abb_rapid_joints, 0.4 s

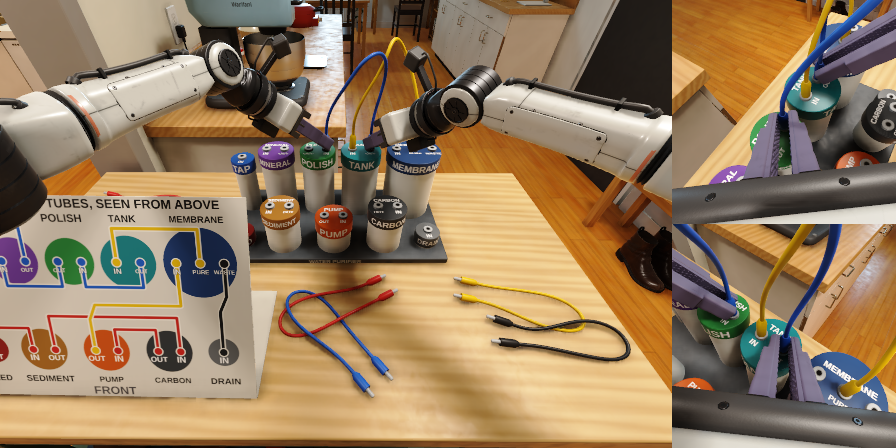R joints 89 27 -90 69 74 -39 19, 744 -77 193, 68 39 -62, 50 -86 1, 13. L joints 92 14 -94 42 117 -47 -31, 747 27 194, 47 -56 -68, -77 -64 0, 13. Torso joints 376. Base. Head 0 43. Camera 150 0 511, 73 0 -68, 0 -100 0
T_ROB_R: MoveAbsJ [89.0,27.1,-90.1,69.4,73.7,-39.1,19.3], vmax, fine, tool0;
T_ROB_R: g_MoveTo 12.6;
T_ROB_L: MoveAbsJ [92.2,13.9,-94.3,42.1,116.7,-46.7,-31.2], vmax, fine, tool0;
T_ROB_L: g_MoveTo 12.5;
Set_torso [376.3];
Set_base [0.0,0.0,0.0];
Set_head [0.0,43.0];

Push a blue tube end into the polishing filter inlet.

T_ROB_R: MoveAbsJ [91.6,26.2,-92.0,67.9,77.7,-41.3,17.8], vmax, fine, tool0;
T_ROB_R: g_MoveTo 0.0;
T_ROB_L: MoveAbsJ [93.6,13.1,-95.4,40.8,118.1,-48.2,-31.3], vmax, fine, tool0;
T_ROB_L: g_MoveTo 0.2;
Set_torso [369.0];
Set_base [0.0,0.1,0.0];
